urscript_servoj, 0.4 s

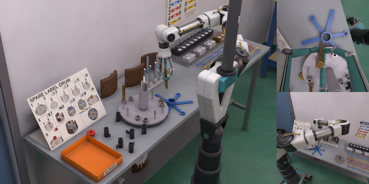R joints 112 55 -114 122 104 -81 -63, 461 -233 173, -14 2 -99, -57 81 9, 5, tips 0 -18 198, 5 2 199, -3 2 199. Torso joints 399. Base. Camera -708 1463 1463, 52 -64 -56, -77 -63 1
servoj([1.9537, 0.9613, -1.9982, 2.1355, 1.8105, -1.4073, -1.0960])
rq_move(248)
set_thumb([0.000, -0.018, 0.198])
set_index([0.005, 0.002, 0.199])
set_middle([-0.003, 0.002, 0.199])
set_torso([0.399])
set_base([0.000, 0.000, 0.0000])

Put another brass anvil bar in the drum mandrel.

servoj([1.8870, 0.8422, -1.9864, 2.1520, 1.7967, -1.3513, -1.0901])
rq_move(228)
set_thumb([0.000, -0.001, 0.192])
set_index([-0.018, -0.010, 0.187])
set_middle([0.021, -0.012, 0.187])
